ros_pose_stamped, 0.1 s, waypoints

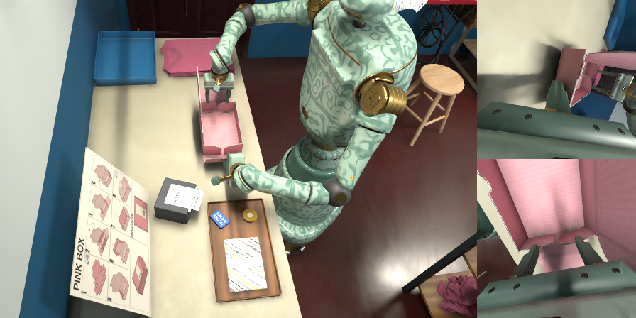R 459 -173 72, 1 0 -100, 99 -12 1, 71. L 494 144 62, 11 -77 -63, -8 -64 77, 0. Base. Camera 745 897 1123, -22 -57 -79, -97 24 10
right_pose: {position: {x: 0.4590, y: -0.1725, z: 0.0719}, orientation: {x: 0.748, y: 0.664, z: 0.004, w: 0.003}}
right_gripper: {position: 0.0706}
left_pose: {position: {x: 0.4936, y: 0.1438, z: 0.0621}, orientation: {x: 0.903, y: -0.012, z: 0.065, w: 0.425}}
left_gripper: {position: 0.0000}
base: {forward: 0.0000, left: 0.0000, turn_left: 0.000}

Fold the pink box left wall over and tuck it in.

right_pose: {position: {x: 0.4581, y: -0.1742, z: 0.0599}, orientation: {x: 0.754, y: 0.657, z: 0.002, w: 0.003}}
right_gripper: {position: 0.0724}
left_pose: {position: {x: 0.4942, y: 0.1375, z: 0.0603}, orientation: {x: 0.906, y: -0.014, z: 0.067, w: 0.417}}
base: {forward: 0.0000, left: 0.0001, turn_left: 0.000}
